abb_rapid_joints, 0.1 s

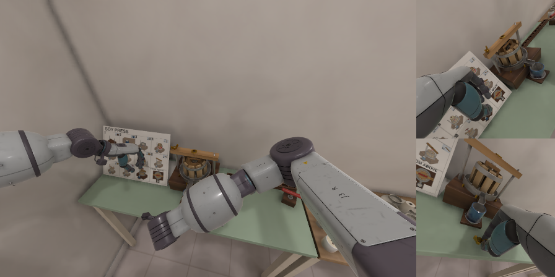R joints 88 4 -120 112 36 -104 145, 459 129 42, 10 -2 -99, 90 -42 10, 0, tips 21 47 153, 25 67 155, 8 54 85. L joints 95 82 -99 114 77 -37 7, 593 408 195, 0 0 -100, -88 48 0, 14, tips 22 -41 153, 34 -75 155, 9 -76 154. Torso joints 537. Base. Head 6 38. Camera 155 9 747, 78 8 -62, 11 -99 0
T_ROB_R: MoveAbsJ [88.0,4.0,-119.6,112.5,35.8,-103.7,144.8], vmax, fine, tool0;
T_ROB_R: g_MoveTo 0.0;
T_ROB_R: Set_thumb [20.9,47.5,152.6];
T_ROB_R: Set_index [24.7,67.1,154.8];
T_ROB_R: Set_middle [8.4,53.7,85.3];
T_ROB_L: MoveAbsJ [94.8,82.3,-99.4,113.7,76.8,-36.5,6.6], vmax, fine, tool0;
T_ROB_L: g_MoveTo 13.8;
T_ROB_L: Set_thumb [21.6,-41.2,153.0];
T_ROB_L: Set_index [33.6,-75.2,154.5];
T_ROB_L: Set_middle [8.7,-75.6,154.5];
Set_torso [536.6];
Set_base [0.0,0.0,0.0];
Set_head [6.1,38.2];

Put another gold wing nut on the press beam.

T_ROB_R: MoveAbsJ [88.3,4.1,-119.0,112.9,36.2,-104.2,144.6], vmax, fine, tool0;
T_ROB_R: Set_thumb [22.2,53.1,150.8];
T_ROB_R: Set_index [25.4,61.6,152.8];
T_ROB_R: Set_middle [8.9,53.8,81.3];
T_ROB_L: g_MoveTo 13.9;
T_ROB_L: Set_thumb [21.5,-41.0,153.1];
Set_base [-0.1,0.0,0.0];
